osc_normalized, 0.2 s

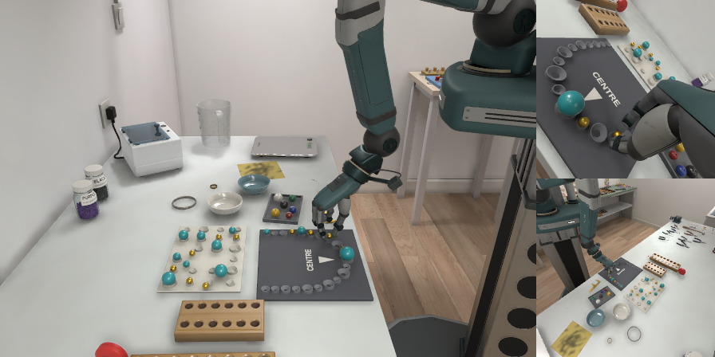R 341 229 30, 1 0 -100, 80 60 0, 2, tips 15 34 125, 16 58 126, 7 44 68. Camera 172 1036 570, 33 -83 -44, -93 -36 -1

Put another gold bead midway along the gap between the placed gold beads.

[-0.002, -0.005, -0.024, 0.000, 0.000, 0.000, 1.00, 0.000, 0.000, 0.000, 0.000, 0.000, 0.000, 0.000, 0.000, 0.000]
